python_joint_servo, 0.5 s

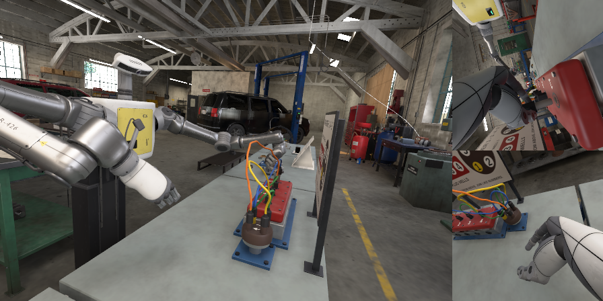R joints 76 100 -97 108 -35 37 -162, 523 -316 224, -24 77 -59, 90 -4 -42, 22, tips 14 24 134, 17 78 135, 7 47 80, -11 43 71. L joints 51 48 -15 55 124 -94 -149, 745 314 175, 60 -70 -38, 74 67 -8, 7, tips 16 -34 134, 17 -65 135, 7 -48 67, -11 -47 60. Torso joints 739. Base. Camera 871 -805 461, -34 92 -18, 93 36 8
right.servo_j([1.322, 1.740, -1.690, 1.877, -0.614, 0.644, -2.825])
right.gripper.move(0.022)
right.move_thumb(0.014, 0.024, 0.134)
right.move_index(0.017, 0.078, 0.135)
right.move_middle(0.007, 0.047, 0.080)
right.move_ring(-0.011, 0.043, 0.071)
left.servo_j([0.885, 0.830, -0.253, 0.952, 2.173, -1.647, -2.595])
left.gripper.move(0.007)
left.move_thumb(0.016, -0.034, 0.134)
left.move_index(0.017, -0.065, 0.135)
left.move_middle(0.007, -0.048, 0.067)
left.move_ring(-0.011, -0.047, 0.060)
torso.move(0.739)
base.move(0.000, 0.000, 0.000)

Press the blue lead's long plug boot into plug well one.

right.move_thumb(0.015, 0.024, 0.134)
right.move_index(0.017, 0.077, 0.135)
right.move_middle(0.006, 0.047, 0.079)
left.servo_j([0.860, 0.826, -0.237, 0.964, 2.173, -1.635, -2.643])
left.gripper.move(0.000)
left.move_thumb(0.022, -0.066, 0.120)
left.move_index(0.023, -0.033, 0.120)
left.move_middle(0.007, -0.049, 0.067)
left.move_ring(-0.011, -0.046, 0.060)
base.move(0.000, 0.000, -0.001)
